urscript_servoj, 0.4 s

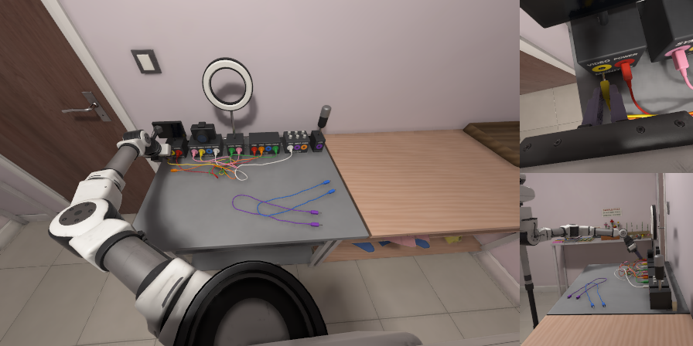R joints -64 88 98 59 82 50 9, 901 372 850, 53 -1 -85, -3 -100 0, 12. Torso joints 622. Base. Camera 249 -7 1413, 67 -6 -74, -9 -100 0
servoj([-1.1127, 1.5427, 1.7155, 1.0236, 1.4394, 0.8788, 0.1532])
rq_move(228)
set_torso([0.622])
set_base([0.000, 0.000, 0.0000])

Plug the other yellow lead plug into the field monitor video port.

servoj([-1.0909, 1.5344, 1.7092, 0.9902, 1.4358, 0.8737, 0.1678])
rq_move(255)
set_base([0.000, 0.000, -0.0001])
